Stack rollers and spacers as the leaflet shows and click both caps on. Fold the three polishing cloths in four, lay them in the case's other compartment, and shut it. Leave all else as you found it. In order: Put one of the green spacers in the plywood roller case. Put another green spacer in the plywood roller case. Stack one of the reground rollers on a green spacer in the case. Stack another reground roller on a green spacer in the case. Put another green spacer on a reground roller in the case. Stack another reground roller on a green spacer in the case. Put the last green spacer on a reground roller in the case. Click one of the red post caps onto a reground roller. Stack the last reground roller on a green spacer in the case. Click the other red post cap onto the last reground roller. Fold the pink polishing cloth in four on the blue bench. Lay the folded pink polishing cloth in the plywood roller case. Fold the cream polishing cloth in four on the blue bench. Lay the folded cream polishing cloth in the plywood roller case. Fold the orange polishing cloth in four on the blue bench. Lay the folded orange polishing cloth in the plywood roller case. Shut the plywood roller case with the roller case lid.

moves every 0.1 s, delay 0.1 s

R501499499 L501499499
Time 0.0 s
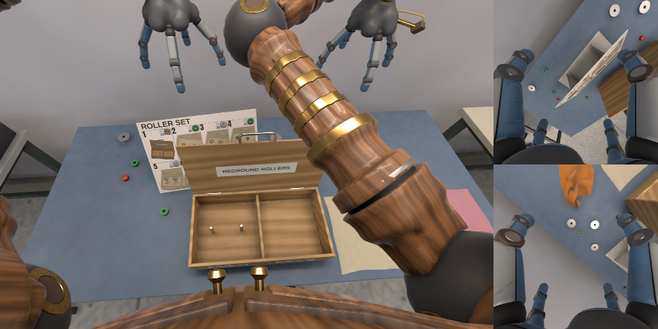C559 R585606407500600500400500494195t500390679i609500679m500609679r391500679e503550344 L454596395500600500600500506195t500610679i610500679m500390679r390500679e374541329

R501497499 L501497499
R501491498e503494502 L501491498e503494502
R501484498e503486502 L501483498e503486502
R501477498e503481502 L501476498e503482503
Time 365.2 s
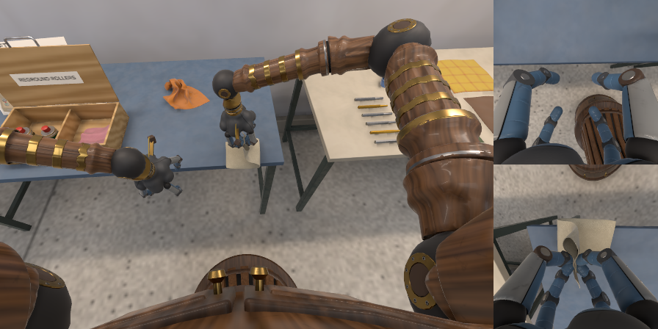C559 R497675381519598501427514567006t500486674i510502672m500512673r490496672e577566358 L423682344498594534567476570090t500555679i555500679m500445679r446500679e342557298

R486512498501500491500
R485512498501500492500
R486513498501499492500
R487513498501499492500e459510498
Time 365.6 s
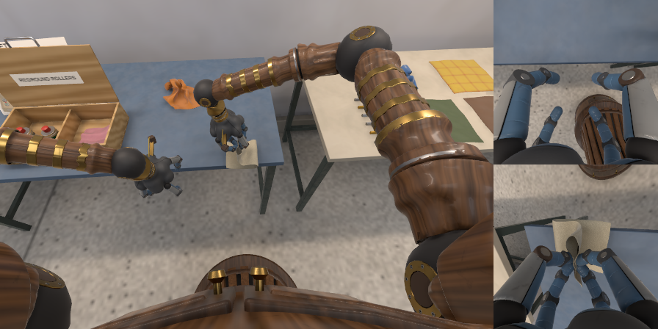C559 R491680381532595501430523568006t500486674i510502672m500512673r490496672e561570359 L423683344498594534568477570090t500555679i555500679m500445679r446500679e342557298

R487513498501500492500
R488512498501500493500
R490511498501500495500
R492508499501500497500
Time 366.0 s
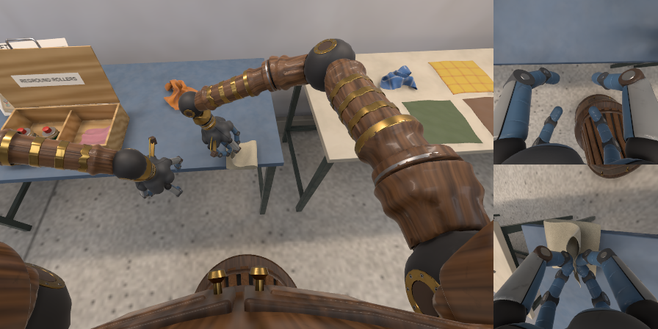C559 R485687380544590502433531567006t500486674i510502672m500512673r490496672e545576358 L423684344498594534568477570090t500555679i555500679m500445679r446500679e342559298

R495506499501500498500
hold
hold
R501499499
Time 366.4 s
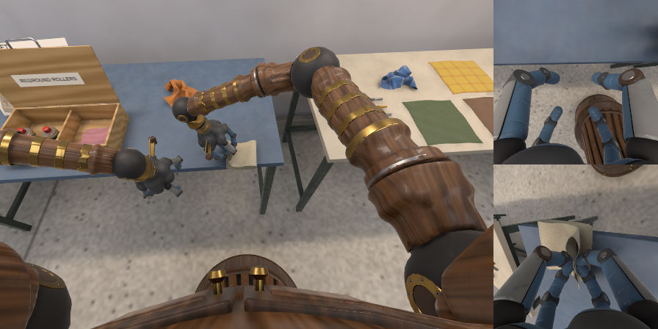C559 R483690380547588502434533568006t500486674i510502672m500512673r490496672e540579357 L423684344498594534568476570090t500555679i555500679m500445679r446500679e343558298

hold
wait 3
R502500499
hold
R502499499
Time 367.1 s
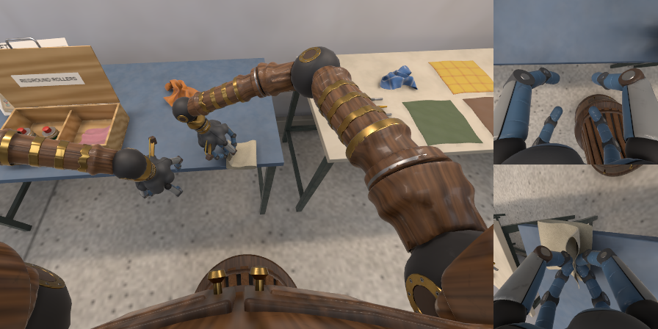C559 R483690380547588502434533568006t500486674i510502672m500512673r490496672e540579357 L423684344498594534568476570090t500555679i555500679m500445679r446500679e342558298

hold
hold
R501499498
R500499496
hold
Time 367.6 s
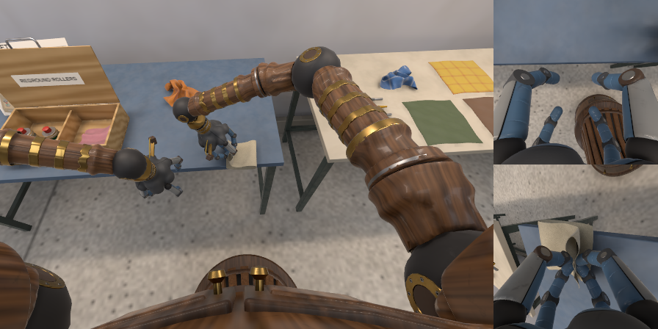C559 R483690380547588502434533568006t500486674i510502672m500512673r490496672e540579357 L423684344498594534568476570090t500555679i555500679m500445679r446500679e342558298

R501499497t500512493r517504489
Rt500511494i485498491m500483489r516504490
hold
R501498499t500506496i491499495m500489493r509504494
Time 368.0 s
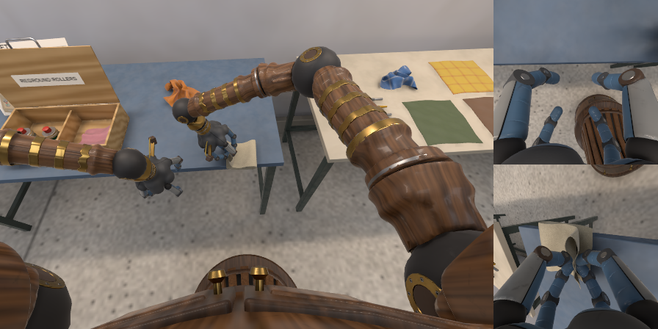C559 R483690379547588502434533568007t500486675i510501672m500512673r490496673e540579357 L423684344498594534568476570090t500555679i555500679m500445679r446500679e342558298

Rt500497501i504499502m500502501r496504502
R500498499t500490504i515499506m500512505r486504506
R500498499t500490504i515498506m500512505r485504506
R499498499t500488503i517499505m500515504r483502505
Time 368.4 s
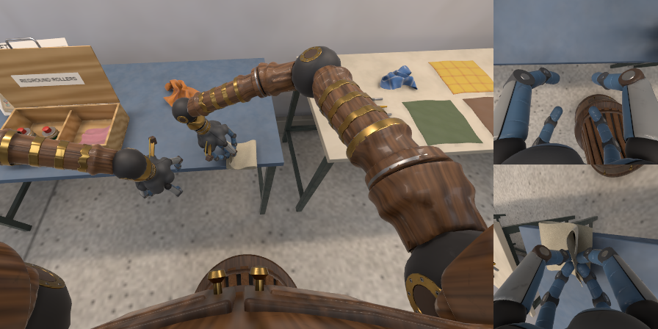C559 R482690379547588502434533568019t500479677i518501676m500518676r482499676e540579357 L423684344498594534568476570090t500555679i555500679m500445679r446500679e342558298

R498498499t500496501i506500502m500506502r494500502
R497497499t500494500i507500501m500507501r493500500
R496497499t500498500i502500500m500502500r499500500
R494495499t500493500i507500500m500507500r493500500
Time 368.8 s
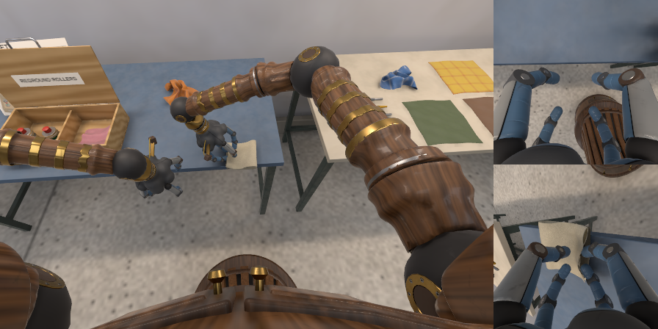C559 R481689379547588502434533568038t500471679i529500679m500529679r471500679e539579357 L423684344498594534568476570090t500555679i555500679m500445679r446500679e342558298

R493492498t500498500i502500500m500502500r498500500
R494486498t500494500i507500500m500507500r493500500e493492499
R496481499e495487500
R496476499
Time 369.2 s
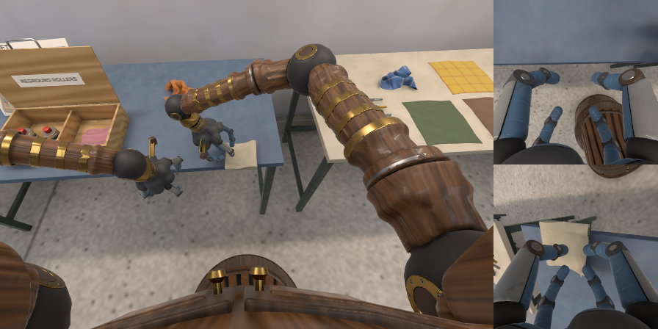C559 R478685379547588502434533568049t500465679i534500679m500534679r466500679e537577356 L423684344498594534568476570090t500555679i555500679m500445679r446500679e342559298

R496475499
R498483499
hold
hold
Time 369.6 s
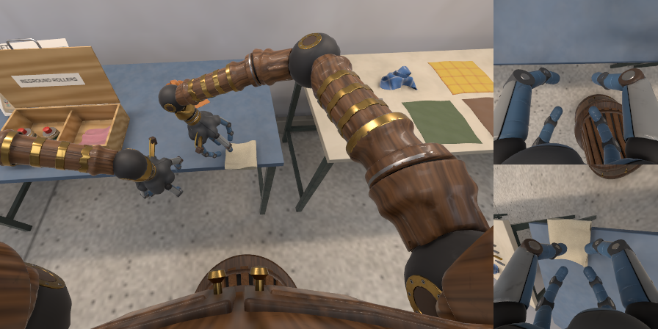C559 R476677379547588502434533568054t500463679i537500679m500537679r463500679e537572357 L423684344498594534568476570090t500555679i555500679m500445679r446500679e342559298

hold
R506497501500498501500 L504500499501500500500
R511495503499496503500 L509501499502500500500
R517494506498495505500 L514501498503500500500
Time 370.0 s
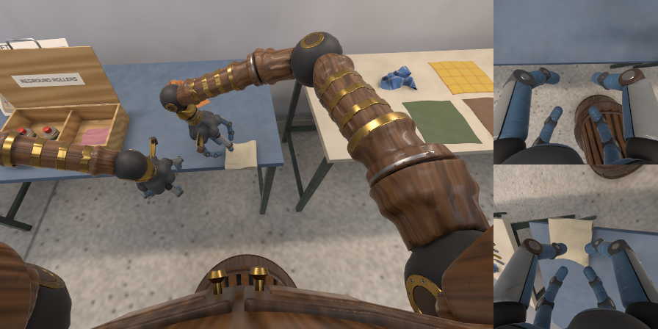C559 R478677379546589503432532566054t500463679i537500679m500537679r463500679e539571357 L424684344498594535567476570090t500555679i555500679m500445679r446500679e343560298

R521494508497493507500t500504500i497500500m500497500r504500500e531493505 L519501499504500500500
R527491511497491509500t500506500i494500500m500495500r506500500e542489504 L523503499504499500500e509522514
R531489513496489510500t500506500m500495500e549491503 L526504498505500500500
R533489514495489510500t500506500i494500500m500494500r506500500e552492500 L528504498506500500500e506516508
